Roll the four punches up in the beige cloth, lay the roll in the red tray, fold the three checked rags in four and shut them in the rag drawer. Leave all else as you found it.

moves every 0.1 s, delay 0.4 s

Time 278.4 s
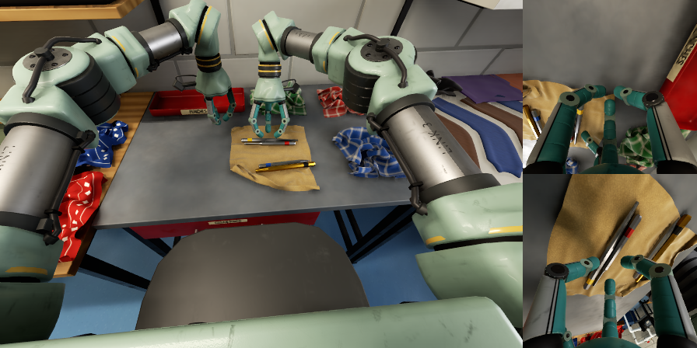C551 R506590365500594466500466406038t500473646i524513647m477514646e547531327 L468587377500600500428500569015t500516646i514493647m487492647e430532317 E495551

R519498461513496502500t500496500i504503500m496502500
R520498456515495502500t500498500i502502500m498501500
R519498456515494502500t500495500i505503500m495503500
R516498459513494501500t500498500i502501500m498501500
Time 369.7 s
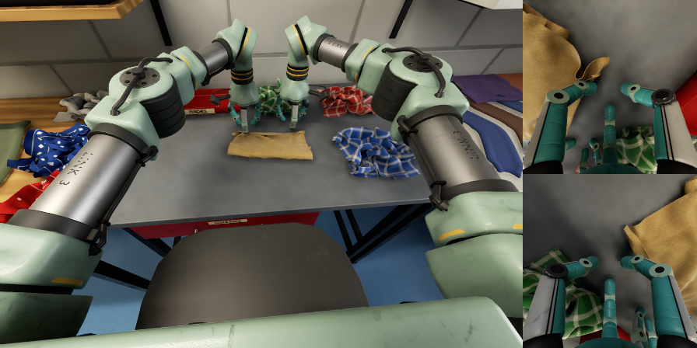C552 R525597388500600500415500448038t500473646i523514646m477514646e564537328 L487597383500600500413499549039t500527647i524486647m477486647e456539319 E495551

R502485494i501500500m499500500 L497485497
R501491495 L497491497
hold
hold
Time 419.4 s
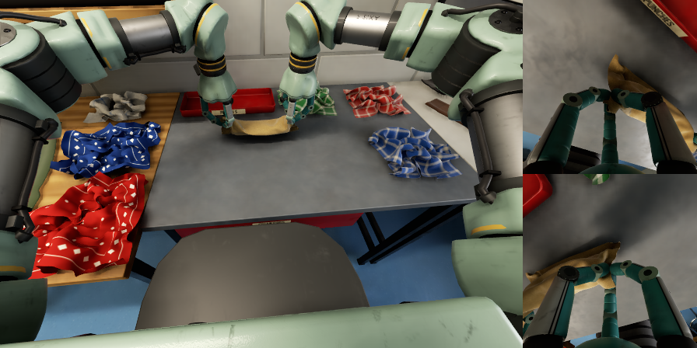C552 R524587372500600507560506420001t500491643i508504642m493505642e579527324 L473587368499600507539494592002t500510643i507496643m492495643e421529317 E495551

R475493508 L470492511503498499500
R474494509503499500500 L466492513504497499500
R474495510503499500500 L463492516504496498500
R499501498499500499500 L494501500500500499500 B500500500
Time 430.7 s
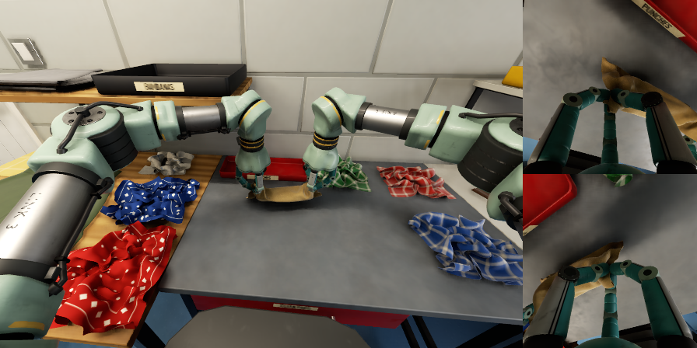C535 R537592368501599513546511412001t500491643i508504642m494505642e586533309 L491592368501599517557486581002t500510643i506496643m492495643e427534325 E506534

R500496498506499501500 L494496505514498498500
R500496499506499501500 L493496505514498498500
R499496499506500501500 L492496506514499498500
R496497502506500500500 L490497507514499498500
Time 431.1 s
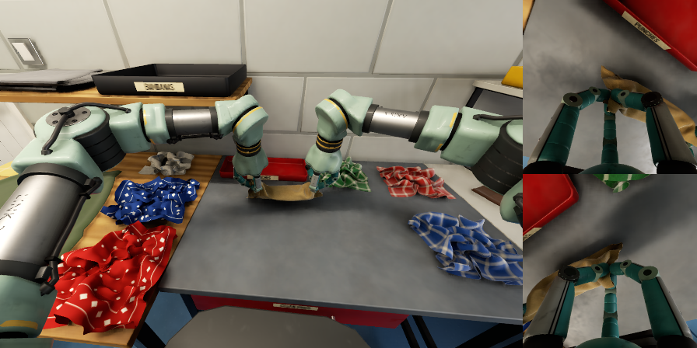C535 R538591368501598519546517413001t500491643i508504642m494505642e589533308 L489591370503595531555472579002t500510643i507496643m492495643e423534324 E506534

R492497505506500500500 L489497508514499498500
R488497509506500500500 L487497509515500499500
R485496512506500500500 L485497511515500499500
R483496514506500500500 L484498512515500499500
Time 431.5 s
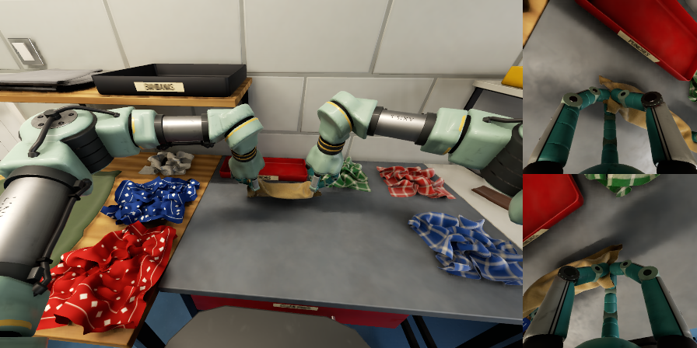C535 R538591368500597526546523414001t500491643i508504642m494505642e591534307 L487591373504589546553459574002t500510643i507496643m492495643e418535323 E506534

R483497515505500501500 L483498513514500499500
R483497516505500501500 L484498513513501499500
R485497516505500501500 L485498514511501499500
R486497516506500501500 L487498515510500499500
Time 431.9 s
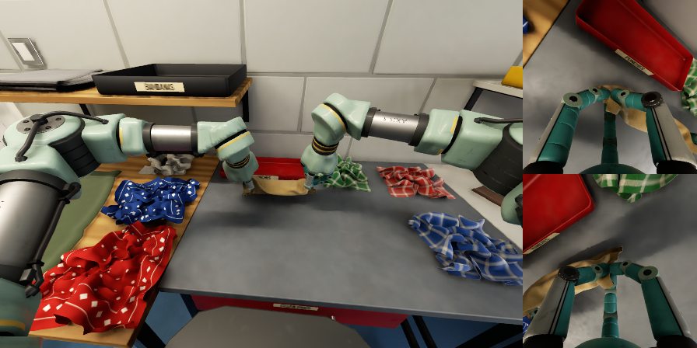C535 R533590372500595532546528416001t500491643i508504642m494505642e588534309 L483590377505580560552447567002t500510643i507496643m492495643e412537322 E506534

R487498516506500501500 L487498515508500499500
R489498517505500501500 L488498516507500500500
R490498517504500501500 L489498517506500500500
R490498518504500501500 L490498518505500500500
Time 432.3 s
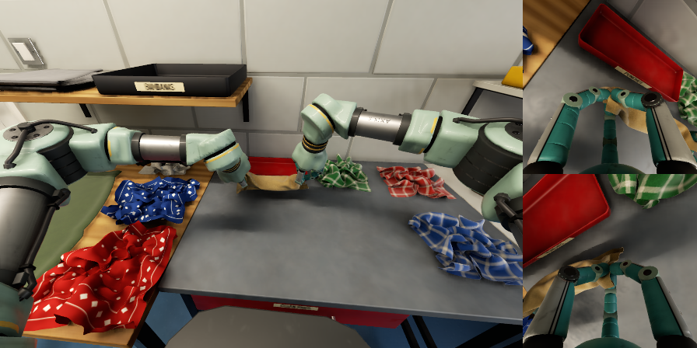C535 R528590378499593537546533418001t500491643i508504642m494505642e583535311 L478590382506571570552438559002t500510643i507496643m492495643e407540321 E506534

R491498517504500501500 L491498517504500499500
R494498512 L493497513
L496497506502500500500
hold
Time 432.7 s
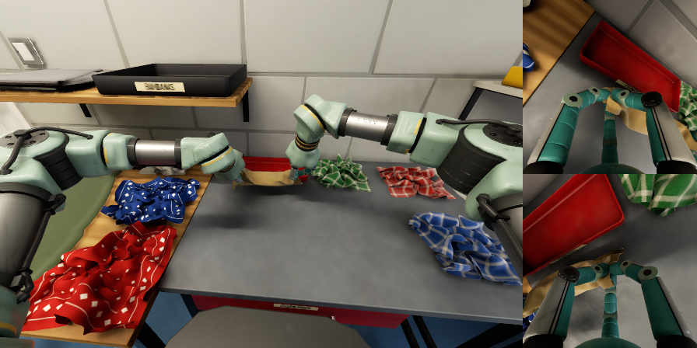C535 R524590384498591542546538419001t500491643i508504642m494505642e578537313 L474590388506566575551434555002t500510643i507497643m492495643e405542320 E506534

hold
R501497498
hold
hold
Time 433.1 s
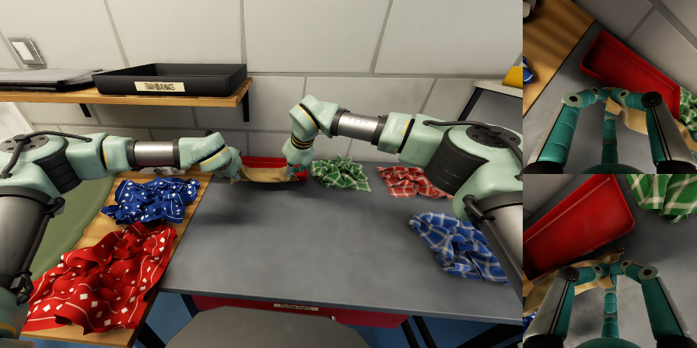C535 R522590388498590544545540420001t500491643i508504642m494505642e576538314 L472590392507565576551432553002t500510643i507497643m492495643e404544319 E506534

hold
hold
hold
hold
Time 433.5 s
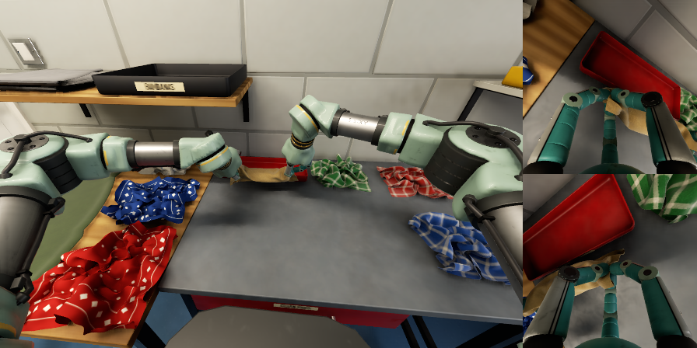C535 R522590388498590544545540420001t500491643i508504642m494505642e576538314 L472590392506564576551432553002t500510643i507497643m492495643e404544320 E506534

hold
hold
hold
hold
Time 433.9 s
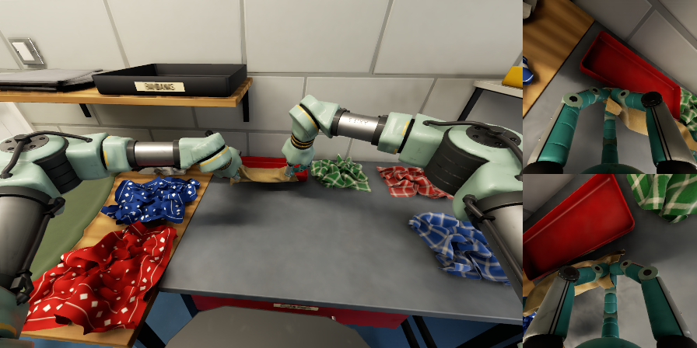C535 R522590388498590544545540420001t500491643i508504642m494505642e576538314 L472590392506564576551432553002t500510643i507497643m492495643e404544320 E506534

hold
R501498503501500500500 L501498503501500500500
R501498507 L501498508
R501498511502499501500 L501498511502500499500
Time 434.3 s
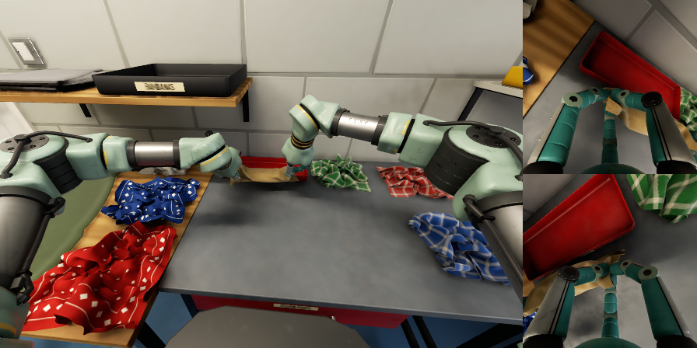C535 R522590388498590544545540420001t500491643i508504642m494505642e576538314 L472590392506564576551432553002t500510643i507497643m492495643e404544320 E506534

R501498512502499501500 L501498512
R501498512 L501498512
R501498511502500501500 L501498512
R502498512503500501500 L501498512
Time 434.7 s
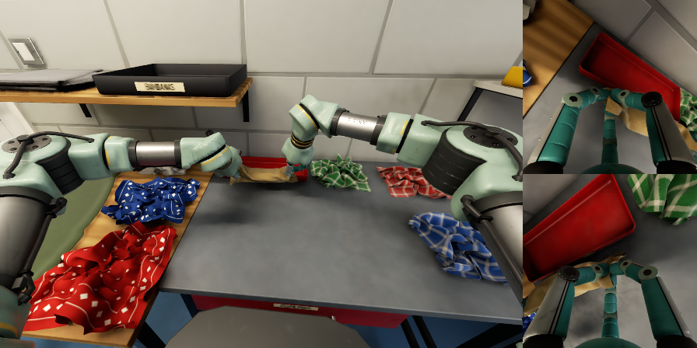C535 R523590390498590544545541421001t500491643i508504642m494505642e575538314 L472590394507564577551432552002t500510643i507497643m492495643e405544320 E506534

R502498512 L501498512501500500500
R502498512503500500500 L501498512
R502498511503500500500 L501498512
R501498511503500501500 L501499512
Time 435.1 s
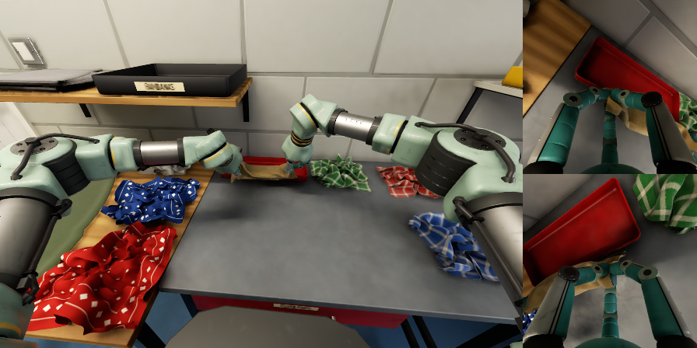C535 R523591394496589546545543422001t500491643i508504642m494505642e573540315 L472591399507563577551431552002t500510643i507497643m492495643e406546321 E506534

R502499511503500501500 L502499512
R502499511503500501500 L502499512
R503500512 L502499512
R502500512503500500500 L502499512
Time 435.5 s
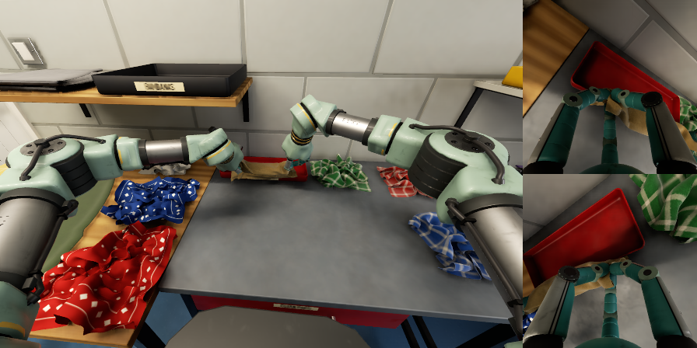C535 R523591399496587549545545423001t500491643i508504642m494505642e571541316 L473591403507563577551431552002t500510643i507497643m492495643e408547322 E506534

R502500511503500500500 L502500512500500500500
R502501511504500500500 L502501511499500500500
R503501510504500500500 L502501510
R502500507 L501499507
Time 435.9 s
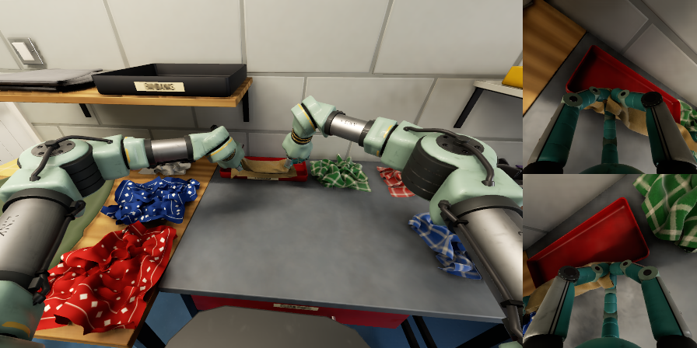C535 R524591403495586551545547424001t500491643i508504642m494505642e569543316 L473591408507563577551431552002t500510643i507497643m492495643e411548323 E506534

hold
L500497500500500500500
hold
hold
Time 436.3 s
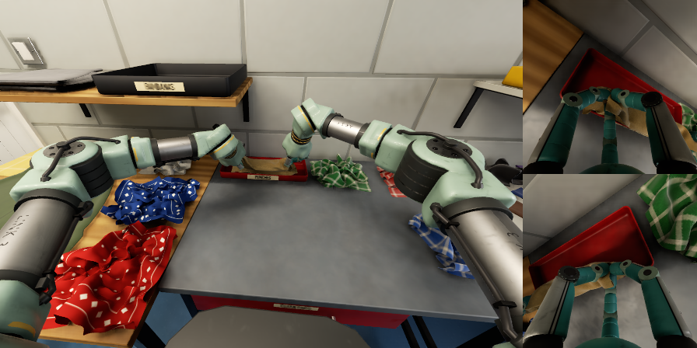C535 R524592407495584554545550426001t500491643i508504642m494505642e567544317 L474593412507564577551432552002t500510643i507497643m492495643e413549324 E506534

hold
R501498498
hold
hold
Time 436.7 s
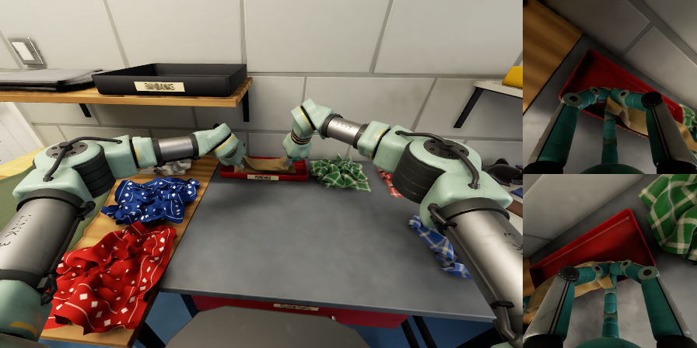C535 R524592408495584554545550426001t500491643i508504642m494505642e567545317 L474592412507564576551432553002t500510643i507497643m492495643e414549324 E506534

hold
hold
hold
hold
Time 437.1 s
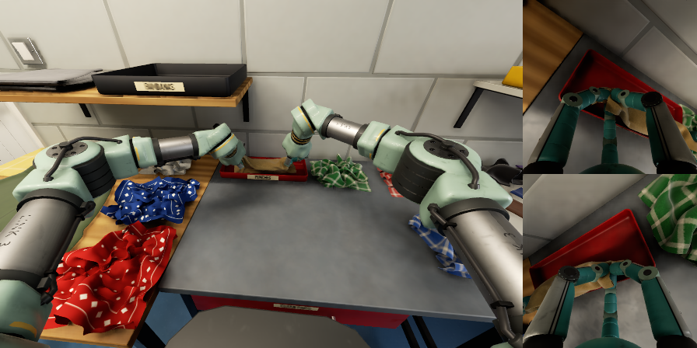C535 R524592408495584554545550426001t500491643i508504642m494505642e567545317 L474592412507564576551432553002t500510643i507497643m492495643e414549324 E506534

hold
hold
hold
hold
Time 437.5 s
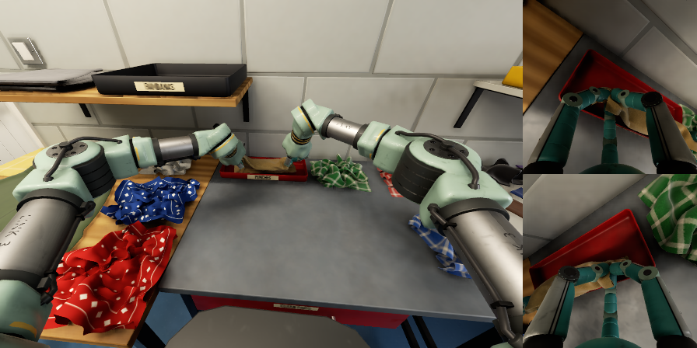C535 R524592408495584554545550426001t500491643i508504642m494505642e567545317 L474592412507564576551432553002t500510643i507497643m492495643e414549324 E506534

hold
hold
hold
hold
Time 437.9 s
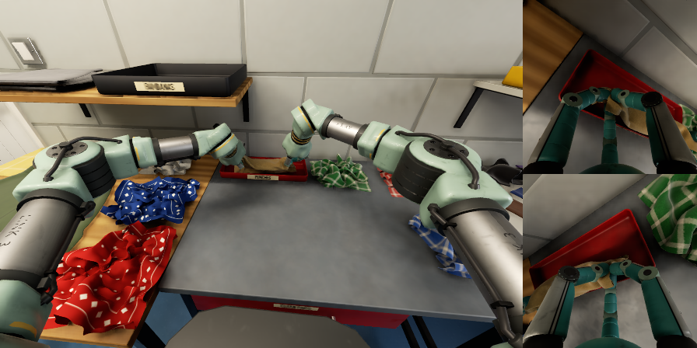C535 R524592408496584554545550426001t500491643i508504642m494505642e567545317 L474592412507564576551432553002t500510643i507497643m492495643e414549324 E506534

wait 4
R500501498501501502500 L501500499499499499500
R500505499 L500504500498497498500
R501508500501502503500 L501507501498496497500
R501508501501503504500 L501508502497496496500
R501507502502503504500 L501507503498496495500
R501506502502503504500 L500505504498496495500
R501504504503503504500 L500503505498495495500
R502503505503504504500 L501502506498495495500
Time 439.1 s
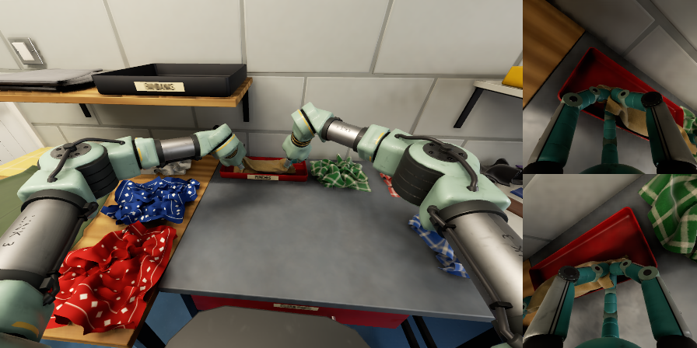C535 R524595409494583555542552426001t500491643i508504642m494505642e568547317 L474595413506566575547432556002t500510643i507497643m492495643e415551325 E506534

R502503507503504504500 L502502508499494494500
R502502508503504504500 L502502509499494494500
R502502509503504504500 L501502509499494494500
R502501508504504504500 L501501509499494494500
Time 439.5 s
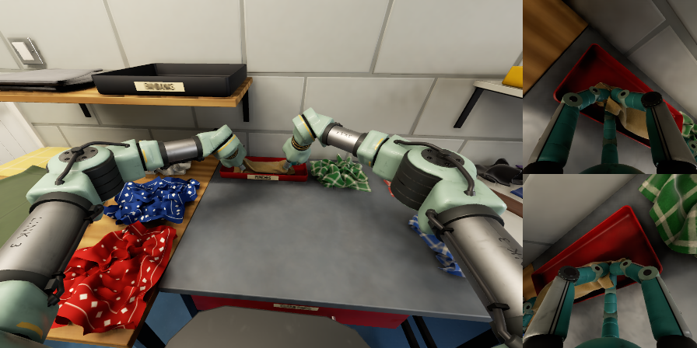C535 R524597410493582557537556426001t500491643i508504642m494505642e568550317 L474597415506568573540431560002t500510643i507497643m492495643e417553325 E506534

R502502507504504504500 L501502508499494493500
R502503507503505504500 L502503507499493493500
R502504507503505504500 L501504507499493493500
R501504506503505504500 L501504507499493492500
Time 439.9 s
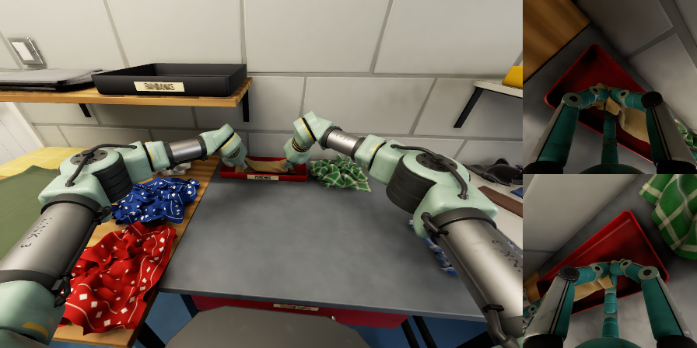C535 R531600413492580560531559426001t500491643i508504642m494505642e573553317 L480600418506568573531430564002t500510643i507497643m492495643e426556326 E506534

R501505506503505504500 L501505507499493492500
R501506505503505504500 L501505506499493492500
L501503504
R501501501502502502500 L500501501500497497500i474514478
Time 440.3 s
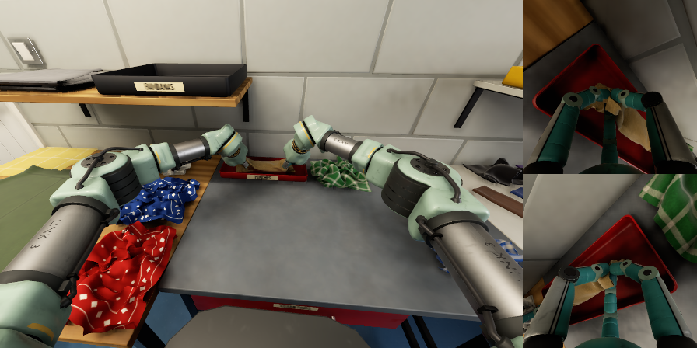C535 R525600417492577563525563426001t500491643i508504642m494505642e566555318 L474600422506569572520428567002t500510643i507497643m492495643e423557327 E506534

R500499499
L500499498500499500500
hold
hold
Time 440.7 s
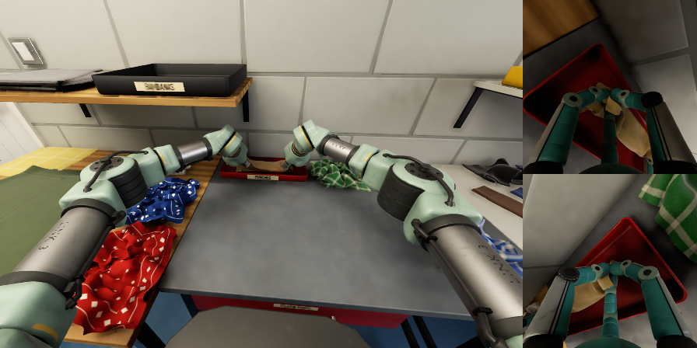C535 R525602419492575565519566427001t500491643i508503642m494505642e565557318 L475602424506569572511428569002t500510643i507497643m493495643e425559328 E506534

hold
hold
hold
hold
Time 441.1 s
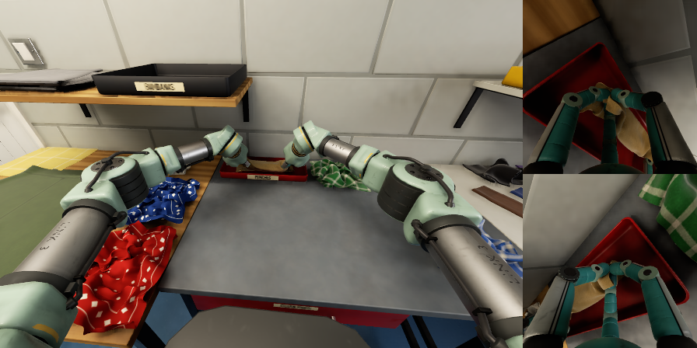C535 R525602419491575566519566427001t500491643i508503642m494505642e565557318 L475602424506569572510428569002t500510643i507497643m493495643e425559328 E506534

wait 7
R500499498t500520487i475487480m524485480 L500499499t500480487i474514479
R501500499499500500500t500513492i482491487m517489487 Lt500486492i481510487m519511487
Rt500501499i496499498m502497498 L500500500t500498499i496501498m504503498
R501500499t500490503i508506504m490504504 Lt500509503i509494503m491496503
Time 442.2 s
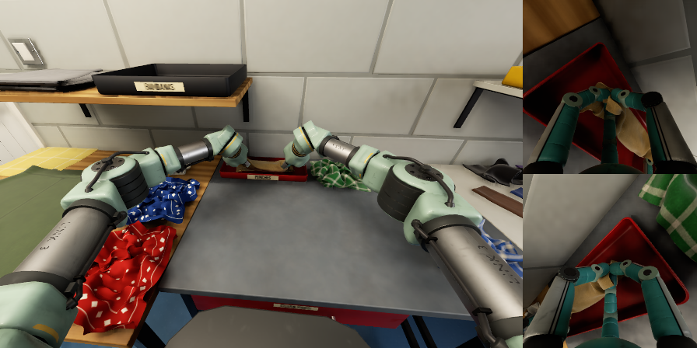C535 R525602419491575566519566427001t500491643i508503642m494505642e565557318 L475602424506569572511428569002t500510643i507497643m493495643e425559328 E506534

R501500498t500488503i511507504m488506504 Lt500510503i511492504m489494504
Rt500488503i512508504m487507504 L500499499t500510503i512492504m488494504
Ri507505502 L499499499t500506501i508495502m493496502
R502499498i504503501 Li504498500m496498500
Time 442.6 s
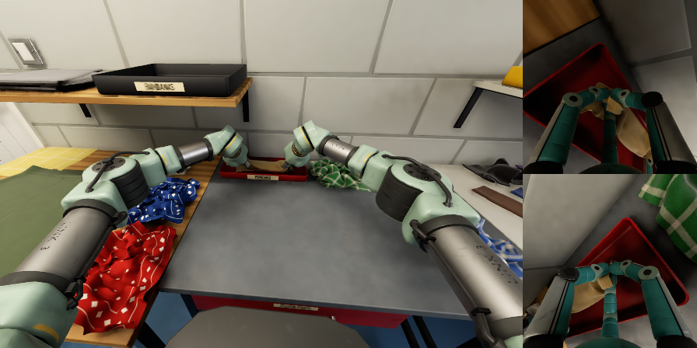C535 R525603420491575565519565427004t500489644i509504643m492505643e564557319 L474603424506570572510428569005t500513644i508496644m491494644e425560328 E506534

L498498498t500502500
R503498497t500498500i502501500m497502501 L497497498t500502500i502499500m498499500
R504496496m497502501 L495496497
R506494494t500498500i502501500m495503501 L494494496501500500500t500502500i502499500m498499500
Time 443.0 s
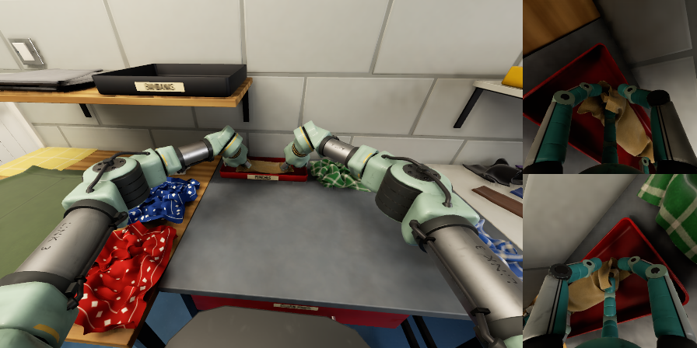C535 R525603420491575565519565427029t500477647i520512647m481511646e564557319 L474603424506569572510428569029t500523647i520488647m481489647e425560328 E506534

R506492493m496502500 L493492495
R506491492t500498500m498501500 L492491494t500502500i502499500m498499500
R505490491 L494490493501500500500
R505490491i501500500 L495490491502500500500
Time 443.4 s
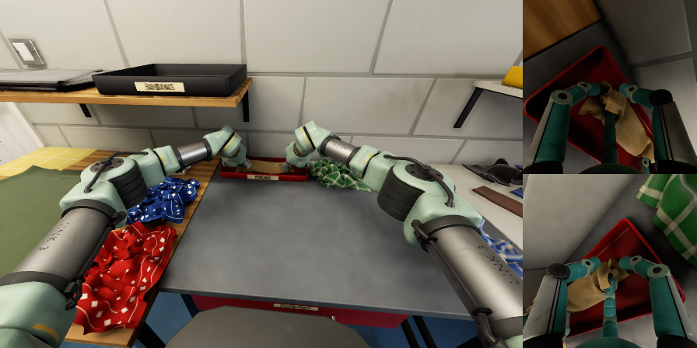C535 R526603419491575565519565427034t500475647i522513647m478513647e566557318 L473602424506569572510428569033t500525647i521487647m479488647e424560328 E506534

R504489489 L495490489
R503489486499500500500t500499500i501501500 L495489486502500500500t500501500i501500500m499499500
R503489483 L496489484
R502488480 L496488481502500500500
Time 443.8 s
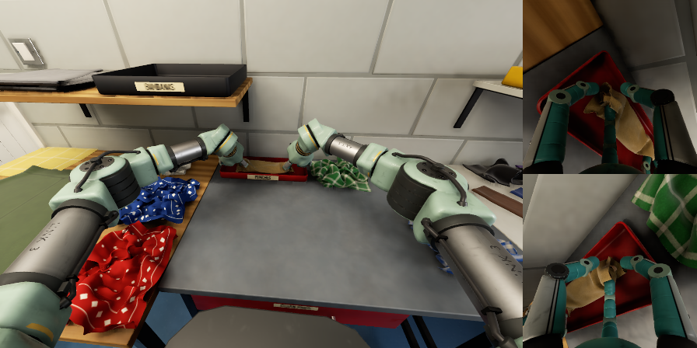C535 R528600417492575565519565427038t500473647i523513647m476514647e570555318 L471600422506568573510427568037t500527647i523487647m477487647e420558327 E506534

R501488477 L496488478502500500500
R500487475t500499500i501500500m499501500 L495488475502500499500t500501500i501499500m499500500e481493493
R500487472499500500500 L495487473502500499500e479491491
R499486470 L495486471503500500500
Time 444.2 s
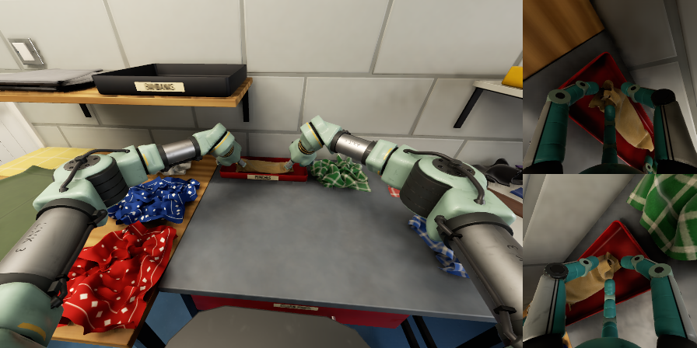C535 R529597412492576565519565426039t500472647i523514647m476514647e575552316 L469597418506567574510426566039t500527647i524487647m476486647e415556325 E506534

R499486468 L494486469503500500500
R498486469499500500500 L495486469
R498489477 L496489477
R499494486 L498494487501500500500
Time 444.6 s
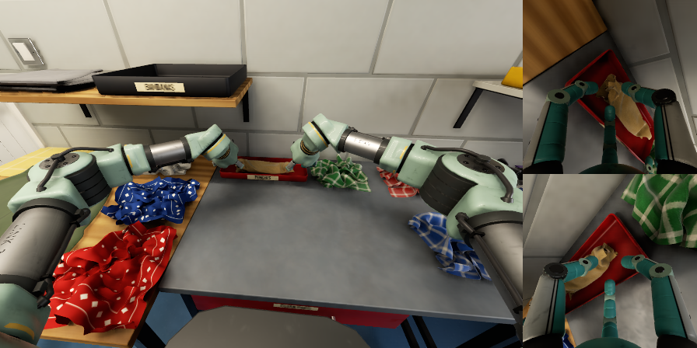C535 R529593404492576564519565426041t500472647i524514647m475514647e582549314 L467593409506565576510424564040t500528647i525486647m476486647e407554322 E506534

L500497495
hold
hold
hold
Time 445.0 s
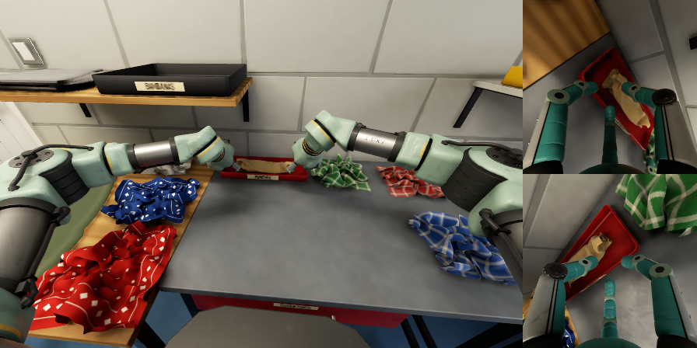C535 R528589396492577564519564426041t500472647i524514647m475514647e586545312 L466589402506563577510422562041t500528647i525486647m475486647e402551320 E506534

R506496486497503499500 L501497488499501500500
R513494474494505499500t500499500i501501500 L501496478498501500500t500501500i501500500m499499500
R518492464492507498500 L502495469497501500500
R519493460491508498500 L503495466496501499500
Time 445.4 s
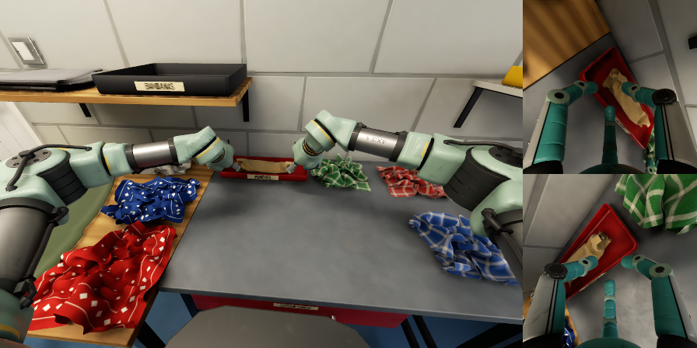C535 R528589396492577564519564425041t500472647i524514647m475514647e587545312 L466589402506563578510422562041t500528647i525486647m475486647e402551320 E506534

R518493459491508498500 L504496466495502499500
R518494459490507498500m499500500 L504496466494502499500t500501500
R518494459490507498500 L505496466494502500500
R518494459491507499500 L506495465493501500500
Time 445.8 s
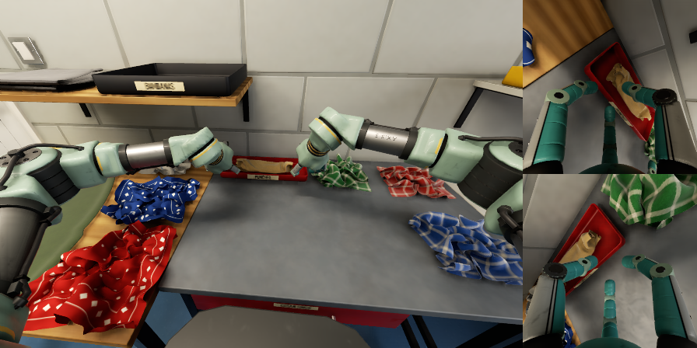C535 R533588386497581558515558420042t500471647i525515647m475514647e591540309 L467588393507565576510424564042t500529647i525486647m475485647e399549318 E506534

R518494458491507499500 L506495465493501500500
R517494458491506500500t500499500i501500500 L506494465493501500500i501499500m499500500
R517495458491506500500 L507495464492501500500
R516495459491505500500 L507495464492501500500
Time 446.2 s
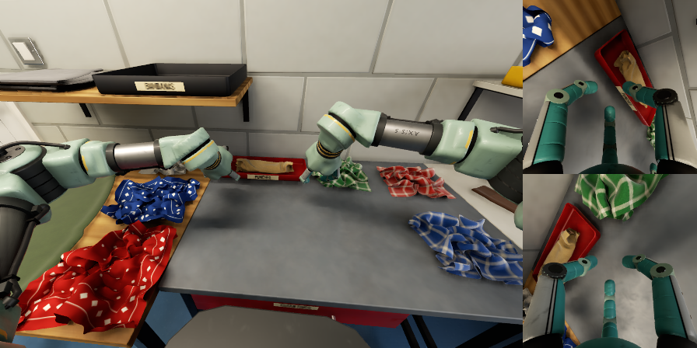C535 R539587373503587550509549413043t500471647i525515647m474514647e596535305 L468588383509570571511428569043t500530647i526486647m475485647e397547316 E506534

R516495458491505500500 L508495463491501500500
R515495458491505501500 L509495463490501501500e506486501
R515496458491505501500 L510494463489501501500
R515496458491505501500 L511495463488500502500
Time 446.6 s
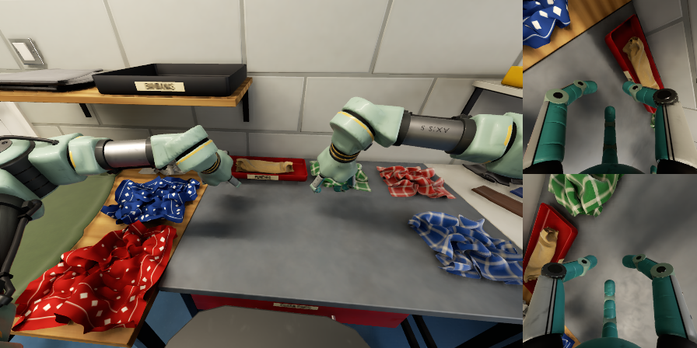C535 R545585360506591541503541409044t500470647i526515647m474514647e602532300 L470587371510575565512434574044t500530647i526485647m474485647e396543316 E506534

R514496458491505502500 L511495463486500502500
R514496457491505502500 L512495463486500502500
R514496457491505503500 L513494462485500503500
R513496457491504503500 L514494462484500503500
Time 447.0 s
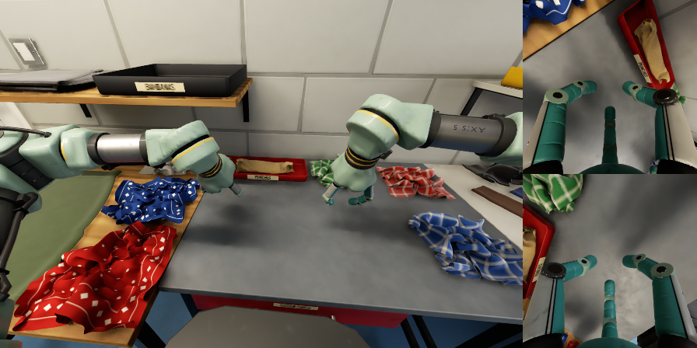C535 R550585346507595531497532405044t500470647i526515647m474514647e608530295 L473586359510582556513443581044t500530647i527485647m474485647e398539316 E506534

R513496457491504503500 L514494462483500503500
R512497457491504504500 L515495462483500503500
R512498457491504504500 L515495461482500504500
R511498459491504504500 L515495463483500504500
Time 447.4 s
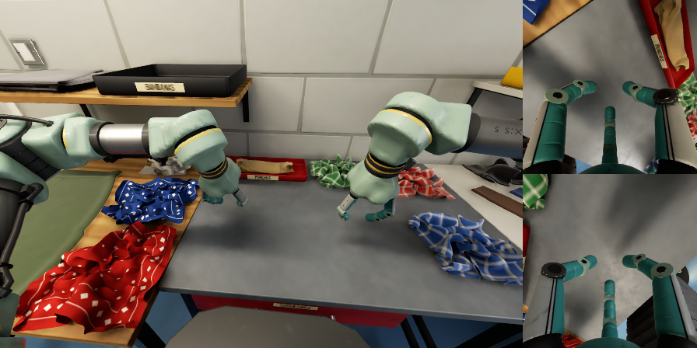C535 R554584332506597522491522403044t500470647i526515647m474514647e614530289 L477585347508591542514458589044t500530647i527485647m474485647e403535318 E506534

R508498470 L511496473487500503500
R504498483 L505497485
hold
R499499498499500500500
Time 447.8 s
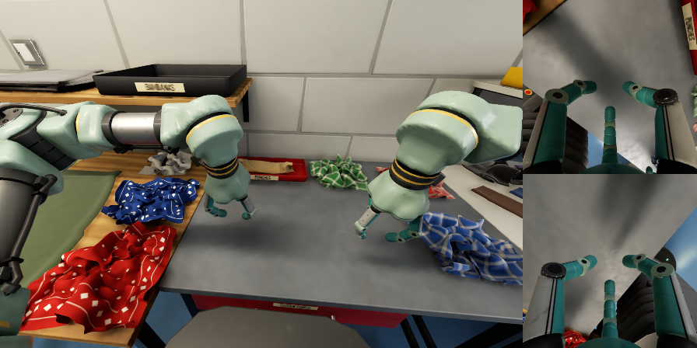C535 R558583318502599512486512402044t500470647i526515647m474514647e621531282 L482584334504597523515477596044t500530647i527485647m474485647e410532320 E506534

hold
hold
L500499499
hold
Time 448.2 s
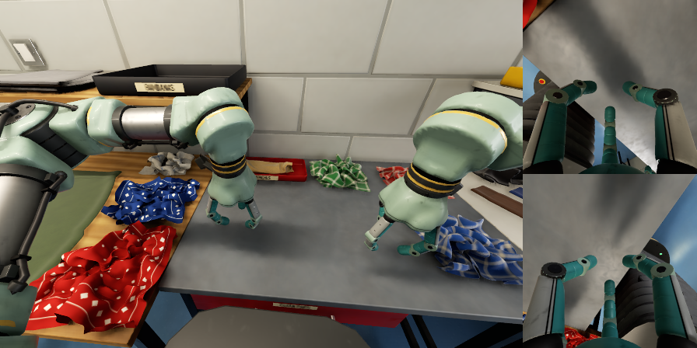C535 R563581313501600509485509402044t500470647i526515647m474514647e626529280 L487581330502599517516483597044t500530647i527485647m474485647e416529320 E506534

L500500500
hold
hold
L499500499
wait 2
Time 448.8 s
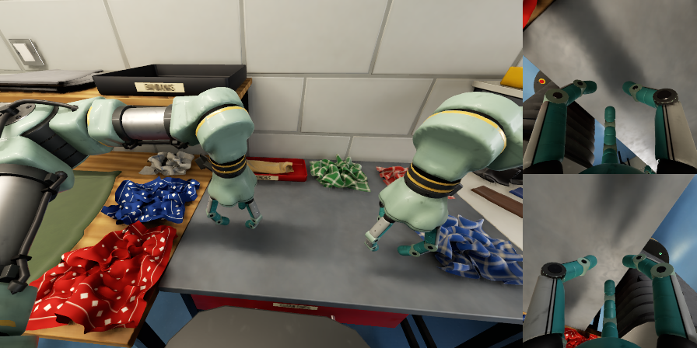C535 R560583314501600508485508402044t500470647i526515647m474514647e622532280 L484583330502599517516483597044t500530647i527485647m474485647e413532321 E506534

hold
E498508
E491530
E482555
E477568
